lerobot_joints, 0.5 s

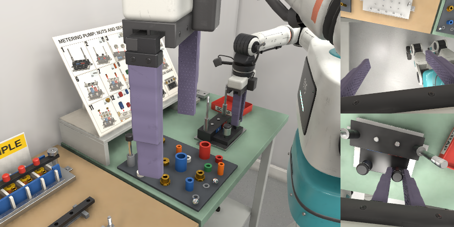R joints 98 82 -96 140 -88 91 73, 291 -301 57, 0 0 -100, -25 -97 0, 25. L joints 162 55 -121 98 -48 115 -139, 330 320 366, 0 0 -100, 0 -100 0, 128. Torso joints 331. Base. Camera 240 609 549, 27 -84 -47, -95 -31 0
{"right_j1.pos": 98.1, "right_j2.pos": 81.6, "right_j3.pos": -95.7, "right_j4.pos": 139.6, "right_j5.pos": -87.6, "right_j6.pos": 90.5, "right_j7.pos": 72.7, "right_grip.pos": 19, "left_j1.pos": 162.0, "left_j2.pos": 54.7, "left_j3.pos": -121.5, "left_j4.pos": 97.6, "left_j5.pos": -47.5, "left_j6.pos": 114.9, "left_j7.pos": -138.9, "left_grip.pos": 100, "t1.pos": 330.5, "forward.pos": 0.0, "left.pos": 0.0, "turn_left.pos": 0.0}

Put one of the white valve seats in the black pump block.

{"right_j1.pos": 98.1, "right_j2.pos": 81.6, "right_j3.pos": -95.7, "right_j4.pos": 139.6, "right_j5.pos": -87.6, "right_j6.pos": 90.5, "right_j7.pos": 73.2, "right_grip.pos": 29, "left_j1.pos": 162.0, "left_j2.pos": 54.7, "left_j3.pos": -121.5, "left_j4.pos": 97.6, "left_j5.pos": -47.5, "left_j6.pos": 114.9, "left_j7.pos": -138.9, "left_grip.pos": 100, "t1.pos": 330.5, "forward.pos": 0.0, "left.pos": 0.1, "turn_left.pos": 0.0}
